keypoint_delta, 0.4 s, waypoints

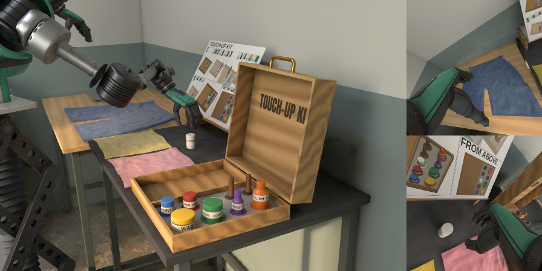R -69 401 1353, 2 100 1, 95 -1 -32, 45, tips 15 17 124, 21 77 125, 4 77 125, -12 77 122, -28 79 109. L -538 126 1724, 0 100 0, -67 0 -74, 96, tips 15 12 123, 21 -106 124, 4 -106 125, -13 -107 122, -28 -104 102. Base. Camera 509, -1 31 95, 100 3 0

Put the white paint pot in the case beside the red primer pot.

R506523554500500493494501502t500500500i500501500m500501500r500500500l500500500 L500500500 B500500500
